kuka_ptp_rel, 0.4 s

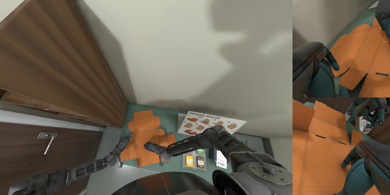R joints 19 29 -111 87 -37 -35 77, 118 -19 838, 2 0 -100, 50 87 1, 44, tips 14 6 125, 14 87 127, 6 43 71, -10 40 63. L joints 18 50 -103 94 -73 -34 118, 204 151 878, 15 -15 -98, -71 67 -22, 24, tips 16 -20 107, 16 -74 108, 6 -44 75, -10 -40 66. Torso joints 672. Base. Head -12 69. Camera 215 -12 1810, 35 -8 -93, -21 -98 0

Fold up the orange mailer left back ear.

R: PTP_REL {A1 -0.01, A2 -0.08, A3 0.03, A4 -0.08, A5 0.00, A6 0.02, A7 0.01}
R: GRIP(33.2)
R: SET_thumb({thumb_x -1.3, thumb_y -17.5, thumb_z 1.5})
R: SET_index({index_x -0.8, index_y 14.7, index_z 0.0})
R: SET_middle({middle_x 0.0, middle_y 0.1, middle_z -4.8})
R: SET_ring({ring_x 0.0, ring_y 0.6, ring_z -4.0})
L: PTP_REL {A1 0.13, A2 -7.84, A3 0.27, A4 -13.13, A5 -6.14, A6 2.08, A7 9.70}
L: GRIP(23.7)
